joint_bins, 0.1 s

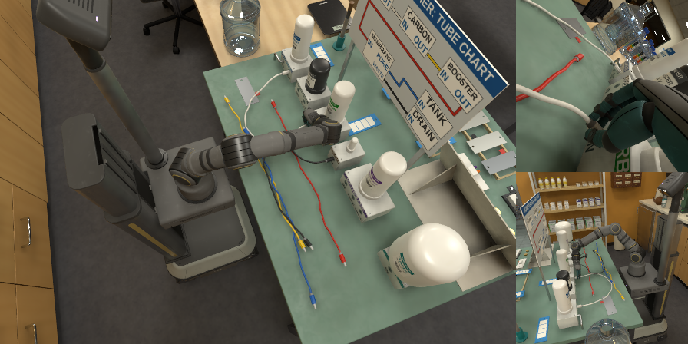R joints 41 38 43 86 27 64 -110, 522 60 45, 14 21 -97, -1 98 21, 8, tips 13 26 104, 20 46 105, 6 49 105. Torso joints 390. Base. Camera 124 -493 1043, 14 39 -91, 94 -34 0

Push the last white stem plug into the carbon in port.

127 129 128 126 127 129 128 0 129 130 126 128 127 127 128 127 127 128 128 128 128
